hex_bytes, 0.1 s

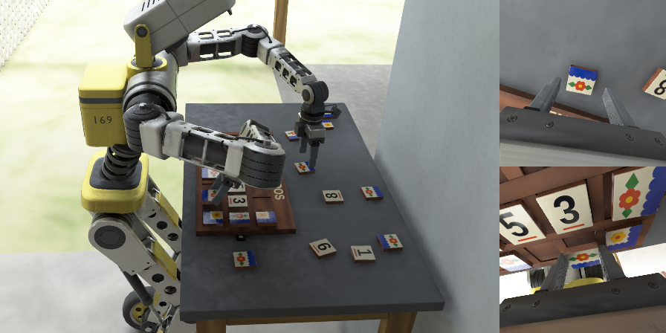R -57 869 1184, -46 89 -3, 7 1 -100, 50. L 207 869 1390, 0 100 0, 25 0 -97, 70. Base. Camera 1740, 2 55 84, 100 -4 0

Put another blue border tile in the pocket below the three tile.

8167FB8207FA8017F3A0C7F47FE82F8008008005D3800800800
